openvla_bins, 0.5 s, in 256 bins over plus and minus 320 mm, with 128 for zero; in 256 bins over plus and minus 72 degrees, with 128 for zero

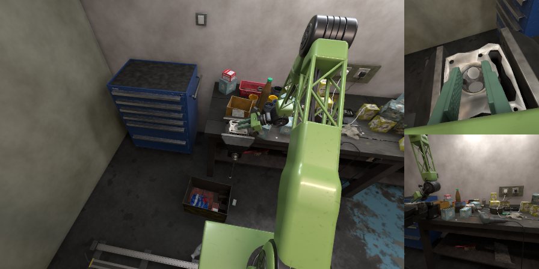R 221 -54 1083, -87 20 45, 17 -74 65, 30. Base. Camera 995, 0 -65 -76

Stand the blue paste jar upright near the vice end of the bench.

136 110 119 150 130 113 211 128 128 128
